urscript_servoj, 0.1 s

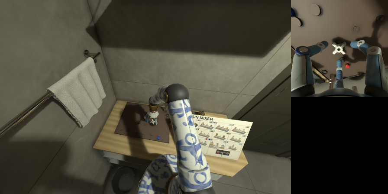R joints -20 50 5 96 -6 34 -8, 510 193 51, -1 0 -100, 81 58 -1, 67, tips 0 -41 146, 36 20 147, -36 21 147. Torso joints 526. Base. Camera 20 166 833, 70 13 -71, 18 -98 0
servoj([-0.3433, 0.8814, 0.0814, 1.6780, -0.1089, 0.5934, -0.1348])
rq_move(136)
set_thumb([0.000, -0.041, 0.146])
set_index([0.036, 0.020, 0.147])
set_middle([-0.036, 0.021, 0.147])
set_torso([0.526])
set_base([0.000, 0.000, 0.0000])

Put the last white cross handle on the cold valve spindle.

servoj([-0.3425, 0.8886, 0.0812, 1.6780, -0.1100, 0.5862, -0.1360])
rq_move(140)
set_thumb([0.000, -0.039, 0.146])
set_index([0.033, 0.019, 0.147])
set_middle([-0.033, 0.019, 0.147])
set_base([0.000, 0.000, 0.0001])
